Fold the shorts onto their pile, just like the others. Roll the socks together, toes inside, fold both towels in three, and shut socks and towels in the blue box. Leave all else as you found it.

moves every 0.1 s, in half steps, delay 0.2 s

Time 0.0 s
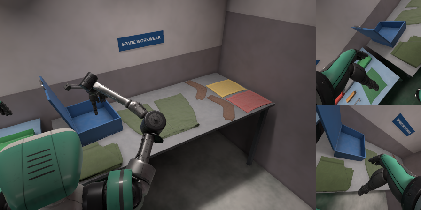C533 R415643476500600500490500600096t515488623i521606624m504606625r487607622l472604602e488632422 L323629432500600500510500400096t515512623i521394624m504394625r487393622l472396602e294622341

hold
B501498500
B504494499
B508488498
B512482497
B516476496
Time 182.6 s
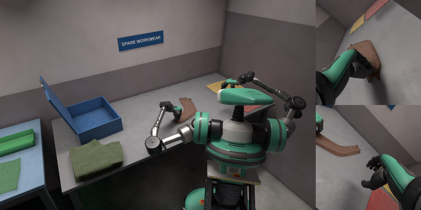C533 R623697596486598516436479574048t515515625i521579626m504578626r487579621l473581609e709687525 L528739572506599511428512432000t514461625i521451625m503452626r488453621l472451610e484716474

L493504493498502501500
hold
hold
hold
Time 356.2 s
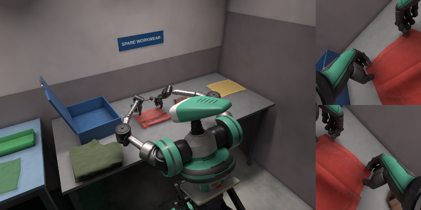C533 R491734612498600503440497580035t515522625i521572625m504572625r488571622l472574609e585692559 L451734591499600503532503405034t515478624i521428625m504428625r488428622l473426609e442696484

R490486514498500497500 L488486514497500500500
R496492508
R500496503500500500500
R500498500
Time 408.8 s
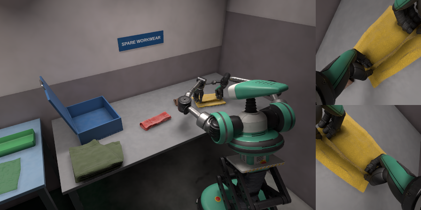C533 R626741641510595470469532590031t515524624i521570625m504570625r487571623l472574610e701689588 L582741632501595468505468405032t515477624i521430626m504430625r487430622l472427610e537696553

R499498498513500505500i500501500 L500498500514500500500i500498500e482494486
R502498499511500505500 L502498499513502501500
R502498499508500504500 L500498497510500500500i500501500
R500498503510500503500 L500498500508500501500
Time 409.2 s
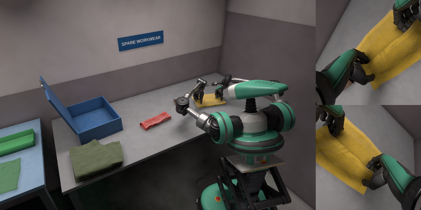C533 R626741641507597478469523592039t515520624i521574625m504574625r487574621l472575609e705689587 L582741632501597476505476403039t515480624i521426625m504426625r487426622l472425609e533695550

R498500504511500505500 L499498506510500500500
R499500508512500503500 L499498508513500501500
R498500511513500505500 L497498512514500500500
R498498514513500505500 L496500515514500500500
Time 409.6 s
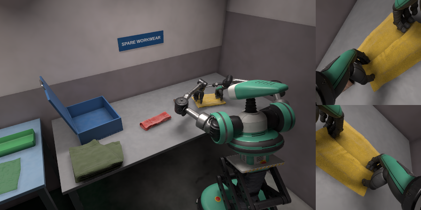C533 R626741642505599485468516593039t515520624i521573625m504574625r487574621l472575609e707689587 L582741633500599483505483402039t515480624i521427625m504426625r487426622l472425609e531696549

R497500517513500505500 L496500518514500500500
R498500521515500504500 L495500521516500501500
R496500525516500506500 L495498523518500502500
R495498531516500506500 L494498529516500501500
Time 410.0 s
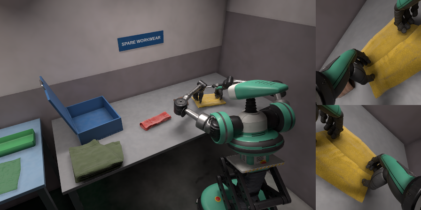C533 R625741646502600495468505595039t515520624i521573625m504574625r487574621l472575609e709690587 L581741637500600494505494400039t515480624i521427625m504426625r487426622l472425609e530697548

R494496533513500505500 L492496533513500501500
R494492536 L493494535508500501500
R492488537 L491488536
R491480536 L491480536
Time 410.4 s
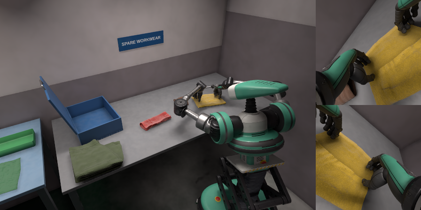C533 R623740654498600503468496595039t515520624i521573625m504574625r487574621l472575609e708691587 L580740645499600503505503400039t515480624i521427625m504426625r487426622l472425609e531698549

R493474535 L490474534
R494470533 L490472534
R494472533 L490472531e523484515
R495474531499502498500 L492474530499496498500
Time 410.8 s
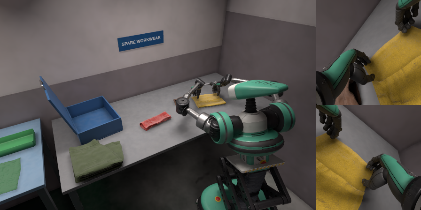C533 R622735661498600503468496595039t515520624i521573625m504574625r487574621l472575609e702690588 L578735652499600503505503400039t515480624i521427625m504426625r487426622l472425609e535697552

R494476526497504500500 L493476527497494500500
R496482522496504498500 L493484522496494501500
R496486518 L494486516496494501500
R497492510 L497490510
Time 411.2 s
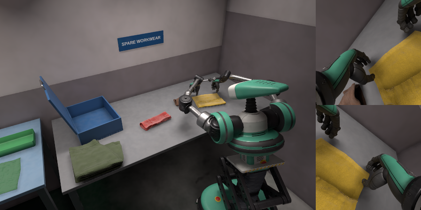C533 R621731666499600501469499595039t515520624i521573625m504574625r487574621l472575609e696689589 L576732657500600501508501400039t515480624i521427625m504426625r487426622l472425609e541694556

R500496503500500500500
hold
hold
hold
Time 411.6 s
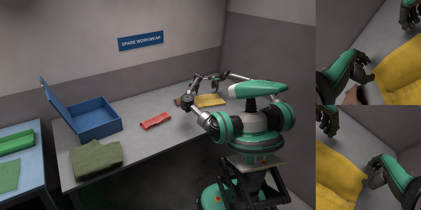C533 R621731667500600501470499595039t515520624i521573625m504574625r487574621l472575609e694689589 L576730658500600500510500400039t515480624i521427625m504426625r487426622l472425609e543693557

R500504500t500498500i500502500m500502500r500502500l500503500 L500506497t500502500i500498500m500499500r500498500l500498500
R498510501 L502512499
R500520503 L502520499t500501500l500498500
R499526506 L502524499m500499500
R501530504 L502528499502500499500
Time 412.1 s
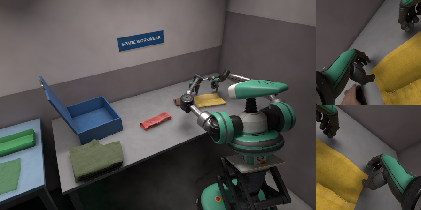C533 R621733668500600501470499595042t515518624i521575625m504576625r487576621l472578609e693690589 L576733658499600500510500400042t515482624i521425625m504425625r487424622l472423609e542694557

R498532501497500500500 L502530499
R500532500 L499530498
R500530500500500500500 L499528498
R500524500 L500524500
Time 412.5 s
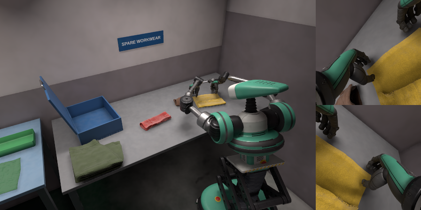C533 R620739668500600499470500595042t515518624i521575625m504576625r487576621l472578609e693692590 L576739658500600500510500400042t515482624i521425625m504424625r487424622l472422609e541697557

R500516500 L502516499
L500506500
hold
hold
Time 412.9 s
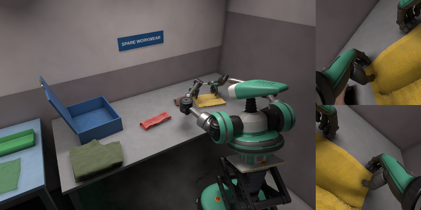C533 R620743669500600500470500595042t515518624i521575625m504576625r487576621l472578609e693694590 L576743658500600500510500400042t515482624i521425625m504424625r487424622l472422609e541699556

hold
R502500499 L502500499
R502504499 L502504499
R499506498 L502506499
R499506498 L499506498
R499506498 L499506498
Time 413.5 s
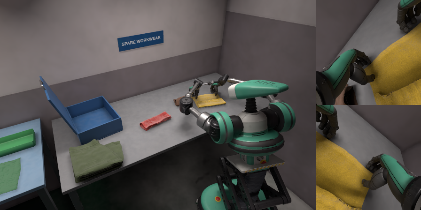C533 R621743669500600500470500595042t515518624i521575625m504576625r487576621l472578609e693694590 L576743658500600500510500400042t515482624i521425625m504424625r487424622l472422609e541699557

R502506499 L499508498
R500508500 L500508500
R500508500
L500508500
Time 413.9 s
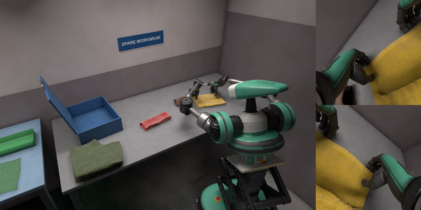C533 R620744668500600500470500595042t515519624i521575625m504576625r487576621l472578609e693695590 L576744658500600500510500400042t515481624i521425625m504424625r487424622l472422609e541700556

Rt500499501 Lt499501501
R501508502
L498508501t500502501
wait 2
Lt500503500
Rt500498500
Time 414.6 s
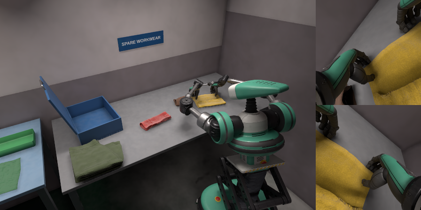C533 R620744668500600500470500595042t515519624i521575625m504576625r487576621l472578609e693695590 L576744658500600500510500400041t515481624i521425625m504424625r487424622l472422609e541700557

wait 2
R500508500t500504500i500495500m500496500r500496500l501495500 Lt500496500i500505500m500505500r500506500l500505500
R502508499 L499508498
R502508499i500495500m500496500r500495500l500495500 Lt500496500i500505500m500505500r500506500l500505500
R502508499t500504500i500495500m500496500r500496500l500495500 L499508498t500496500i500505500m500505500r500506500l500505500
R502508499t500504500i500495500m500496500r500496500l500495500 L499508498t500496500i500505500m500505500r500506500l500505500
R502508499t500504500i500495500m500496500r500496500l500495500 L499510498t500496500i500505500m500505500r500506500l500505500
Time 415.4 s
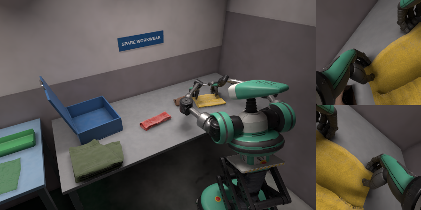C533 R621744668500600500470500595035t515521624i521570625m504571625r487571621l472573609e694695590 L576744657500600500510500400034t515479624i521430625m504430625r487431622l472428609e541700556

R502508499t500504500i500495500m500496500r500496500l500495500 L499510498t500495500i500505500m500505500r500506500l500505500
R502508499t500504500i500495500m500496500r500496500l500495500 L499508498t500495500i500505500m500505500r500506500l500505500
R502508499t500505500i500495500m500496500r500496500l500495500 L499508498t500495500i500505500m500506500r500506500l500505500
R502508499t500505500i500495500m500496500r500496500l500495500 L499510498t500494500i500506500m500506500r500506500l500505500
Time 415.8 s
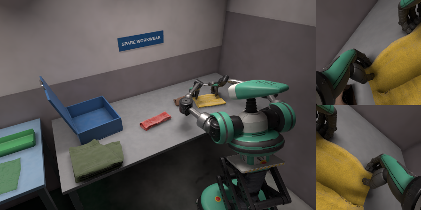C533 R621744667500600500470500595024t515525624i521563625m504566625r487565621l472565609e694694590 L576744656500600500510500400023t515475625i521437626m504437626r487440622l472435609e540700556

R502508499t500505500i500495500m500496500r500496500l500495500 L499510498t500494500i500506500m500506500r500506500l501505500
R502508499t500506500i500494500m500496500r500496500l500495500 L498510497t500493500i500506500m500506500r500506499l501505500
Rt500506500i500494500m500496501r500496500l500495500 Lt500493500i500506500m500506500r500506499l500505500
R503510500t501507499i500493499m500496500r500496500l500495500 L499510498t500492499i500507499m500506499r500506500l500505500
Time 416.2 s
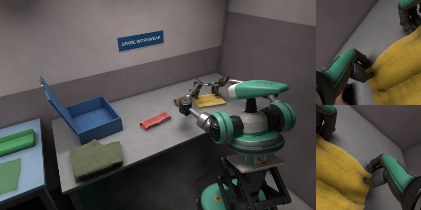C533 R621744666500600500470500595016t514528625i521558626m504561625r487560621l472559609e695694590 L577744656500600500510500400012t515471625i521444626m504445626r487447622l473442609e539700555

R502510499t501502500i500491499m500495500r500496500l500495500 L499510498t500497499i500507498m500506499l500505500
R503510498i500496499m500494500r500495500l500495500 L499510498t501495499i500503499m500501499l500506500
Rt500502499m500494499r500495500l501495500 Lt502483495i499507497m501504498
R502508499m500493499r500495500 Lt503472489i498513494m501507496
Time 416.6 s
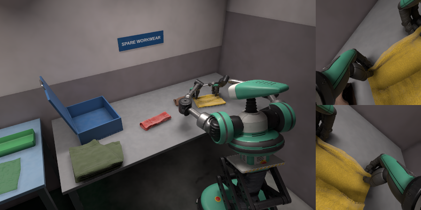C533 R621744666500600500470500595012t515529625i522555627m504557626r487555621l472552609e696694590 L577744655500600501510500400005t514469625i521449625m504449626r487453622l472448609e539700555

Rm500492499r500495500 L497508500t505465484i498518492m501509495
Rt500504499i499495498m500497498r500495500 L497508500i499517492
R501508502t501517496i499489496m501495496 Lt505467485
Rt502529491i498484494m501492495 Li498518492m500510495
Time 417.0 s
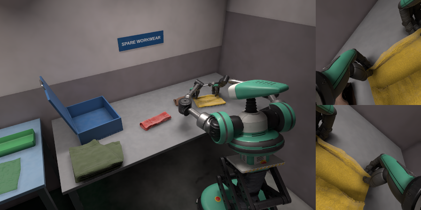C533 R621744665500600500470500595011t515528625i521555626m503554627r487549622l473549609e696694590 L577744655500600500510500400002t514465624i521449625m504449625r487453622l472451609e538700555

R501508502t503536485i498482492m501489495 Lt504467485
L498510501
Ri499482492m501491496 Lt504466484m502510495
Rt502531486m501490495
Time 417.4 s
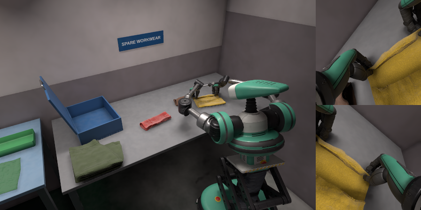C533 R621744665500600500470500595002t517534624i522550625m504552625r487547622l473549609e696694590 L577744655500600501510501400001t515465624i523449626m503449625r487453622l472451609e538700555

Rt502532486
Ri499481491m500489495 Lm501511495
R501506502 L500508500
R503498500503500500500t502532485i499480491 L500500500500500500500
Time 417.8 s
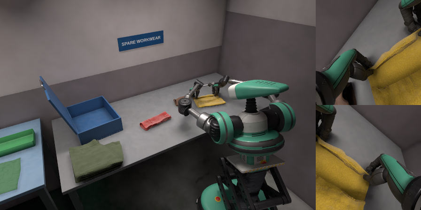C533 R621744665500600500470500595002t517535624i520551626m505552626r487547622l473549609e696694590 L577744655500600501510501400001t516465624i523449626m503449626r487453622l472451609e538700555

R502490499 L500490497503500500500i496518491
R504478495506500501500t502533485 L503478493506500501500t504465484
R506464491510500503500m500488495 L503466488510500500500i496519491
R506456484513500505500 L503458483513500501500
R505458479515500504500 L503458480516498501500
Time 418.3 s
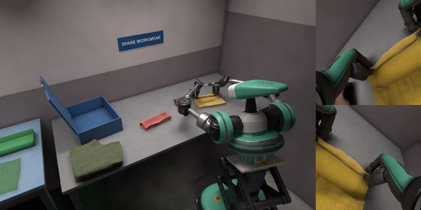C533 R622740665499600504470496595002t517534624i521551626m505552626r487547622l473549609e699692589 L577740654500600504510504401001t515465624i522449626m503449626r487453622l472451609e536699553

R506462474515500504500 L504462475516500501500
R508470470515500504500i498479490 L505470469516500501500
R508476463513500505500 L508476463516500501500
R509482457513500505500i498479490 L510480456516500501500
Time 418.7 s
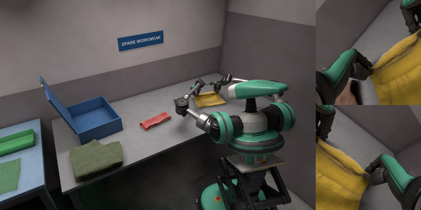C533 R622733661496599513470486594002t517535624i521551626m504552627r487547621l473549609e707689587 L578733650499599514510514401001t515465625i523449626m503449626r487453622l472451609e531697548

R511488453513500505500 L511486453514500502500
R511492453513500505500 L510492451513500501500e471498469
R511496453512500503500 L510498451513500501500e472498468
R509502454512500503500m501488493 L508502453514500502500m502511494
